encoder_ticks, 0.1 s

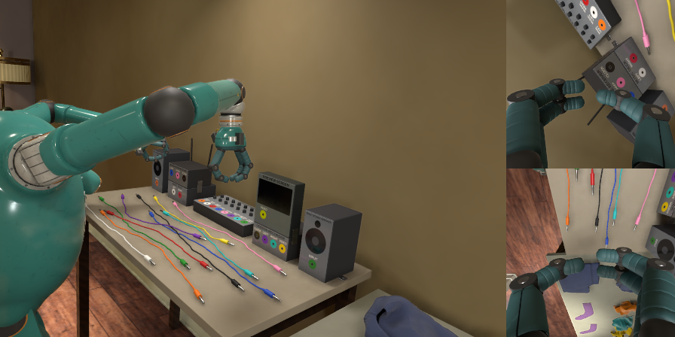R joints 119 88 -94 101 109 -100 34, 414 -373 295, -1 -13 -99, 100 2 -1, 14, tips 0 -16 129, 12 15 130, -12 15 130. L joints 72 84 -61 128 39 -55 36, 546 247 234, 85 -14 -51, -32 64 -70, 14, tips 0 16 130, 12 -15 131, -12 -15 131. Torso joints 486. Base. Camera -187 -1140 554, 65 73 -22, 76 -64 9
3403,3045,974,3195,3289,915,2437,14,0,-16,129,12,15,130,-12,15,130,2863,3005,1356,3501,2495,1423,2463,14,0,16,130,12,-15,131,-12,-15,131,486,0,0,2048

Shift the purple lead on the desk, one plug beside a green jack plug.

3406,3047,975,3197,3289,914,2438,14,0,-16,130,12,15,130,-12,15,130,2944,3017,1327,3457,2666,1393,2447,14,0,16,130,12,-15,131,-12,-15,131,485,0,0,2048
